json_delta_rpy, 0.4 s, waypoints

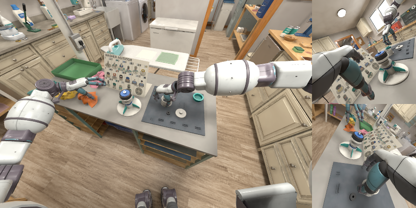R 593 -100 147, 2 1 -100, 74 67 2, 62, tips 21 16 153, 34 97 154, 9 100 154. L 717 345 175, 22 -55 -80, -31 74 -60, 119, tips 21 14 152, 30 -130 154, 6 -130 154. Base. Head -6 52. Camera 148 -8 701, 61 -7 -79, -11 -99 0

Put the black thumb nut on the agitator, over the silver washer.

{"right": {"position": {"x": -14.9, "y": -43.6, "z": -25.0}, "rotation": {"roll": 0.4, "pitch": -0.3, "yaw": -1.7}, "grip": 0.41, "thumb": {"thumb_x": 0.0, "thumb_y": 6.6, "thumb_z": 0.0}, "index": {"index_x": 0.0, "index_y": -6.1, "index_z": 0.0}, "middle": {"middle_x": 0.0, "middle_y": -8.1, "middle_z": 0.0}}, "left": {"position": {"x": -0.6, "y": 0.2, "z": 0.2}, "thumb": {"thumb_x": 0.0, "thumb_y": -0.1, "thumb_z": 0.0}, "index": {"index_x": 0.0, "index_y": 0.1, "index_z": 0.0}, "middle": {"middle_x": 0.0, "middle_y": 0.1, "middle_z": 0.0}}, "base": {"forward": -0.1, "left": 0.2, "turn_left": 0.0}}
